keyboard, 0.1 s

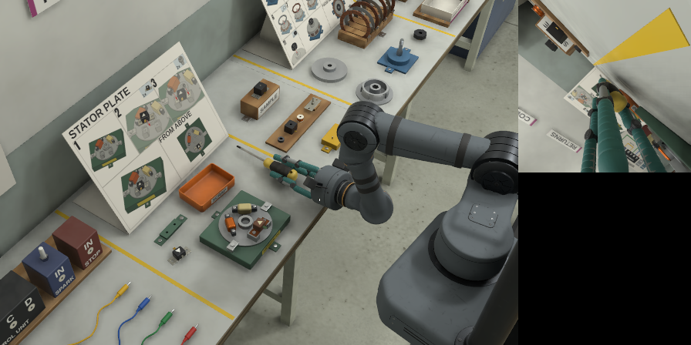R 63 1233 1162, -74 22 64, 17 98 -14, 38. Base. Camera 1274, 0 73 68, 100 -1 0

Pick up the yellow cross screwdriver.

> d1 r21 w5 k4 q1 j1 x16
